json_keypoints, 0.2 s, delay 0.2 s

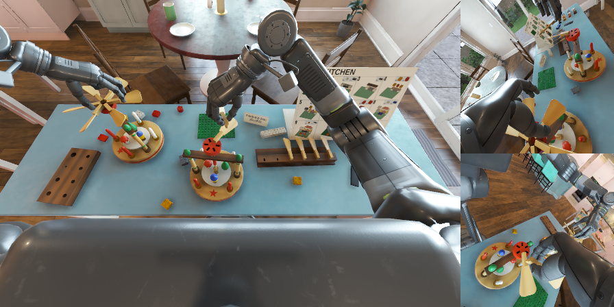R 356 17 344, 2 4 -100, -35 94 3, 7, tips 15 36 124, 24 58 125, 6 58 125, -10 42 56, -22 42 51. L 432 381 332, 1 0 -100, -43 90 0, 74, tips 15 -2 125, 24 -92 126, 6 -92 126, -10 -40 66, -21 -39 60. Base. Head 0 62. Camera 57 3 705, 47 0 -89, 0 -100 0
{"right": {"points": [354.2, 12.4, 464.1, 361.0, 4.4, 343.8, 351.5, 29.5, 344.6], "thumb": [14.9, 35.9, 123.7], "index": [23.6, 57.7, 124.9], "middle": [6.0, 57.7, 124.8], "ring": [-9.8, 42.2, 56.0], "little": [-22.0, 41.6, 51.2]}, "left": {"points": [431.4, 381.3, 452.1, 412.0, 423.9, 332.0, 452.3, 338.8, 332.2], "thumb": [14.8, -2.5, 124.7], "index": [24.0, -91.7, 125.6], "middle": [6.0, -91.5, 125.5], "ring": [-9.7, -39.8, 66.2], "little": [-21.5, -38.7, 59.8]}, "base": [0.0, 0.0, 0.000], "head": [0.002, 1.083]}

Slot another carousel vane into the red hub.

{"right": {"points": [342.1, 64.0, 427.4, 347.9, 61.2, 307.1, 339.8, 79.5, 308.0], "thumb": [16.9, 55.0, 116.5], "index": [21.7, 47.8, 121.3], "middle": [5.2, 48.8, 120.2], "ring": [-9.9, 42.3, 55.6], "little": [-21.3, 40.8, 52.0]}, "left": {"points": [431.2, 381.2, 452.3, 411.7, 424.0, 332.1, 452.2, 338.4, 332.4], "thumb": [14.8, -1.8, 124.9], "index": [23.9, -91.8, 125.6], "middle": [6.0, -92.0, 125.5], "little": [-21.3, -38.6, 59.8]}, "base": [-0.1, 0.0, 0.000]}
